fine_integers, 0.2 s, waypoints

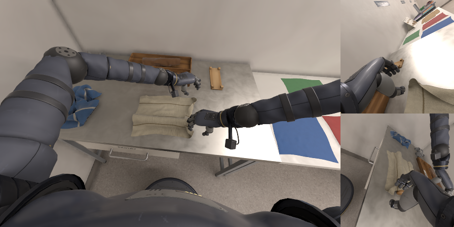R 380 -89 938, 2 7 -100, 34 94 8, 44, tips 15 17 124, 21 76 126, 4 76 125, -12 77 121, -27 79 109. L 613 -63 941, 18 -34 -92, -45 81 -38, 45, tips 15 -16 125, 21 -76 126, 4 -77 125, -12 -77 122, -28 -79 110. Base. Head 6 57. Camera 120 7 1466, 54 5 -84, 10 -100 0
37974,-8916,93769,5350,30836,1194,4407,1498,1713,12441,2089,7595,12562,419,7646,12514,-1241,7690,12144,-2711,7903,10892,61312,-6268,94075,-7522,29036,-5795,4478,1499,-1644,12479,2104,-7583,12550,423,-7660,12522,-1250,-7704,12199,-2799,-7856,10963,0,0,0,984,9997

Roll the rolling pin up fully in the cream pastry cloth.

38129,-9652,94610,6015,30707,1034,4430,1508,1740,12441,2085,7602,12559,423,7628,12510,-1237,7670,12139,-2719,7869,10892,61071,-5175,95147,-8328,28951,-5335,4472,1481,-1630,12477,2099,-7580,12546,426,-7666,12518,-1246,-7710,12195,-2793,-7875,10961,-2,0,2,983,9985
